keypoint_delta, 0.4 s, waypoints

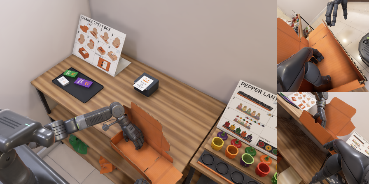R -16 1163 423, 12 88 46, 23 -48 85, 96, tips 15 -12 123, 21 103 125, 4 106 126, -13 106 122, -27 101 104. L -43 1141 675, 1 100 1, -75 0 66, 58, tips 15 -12 124, 19 -86 125, 5 -84 125, -12 -83 122, -27 -84 109. Base. Camera 1958, 0 74 68, 100 1 0

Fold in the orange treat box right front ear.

R568495533499499481485514492t500500500i500503499m500500500r500500500l499503498 L503515497496497499485503510t500491500i502504500m499502500r500500500l500500500 B500500500
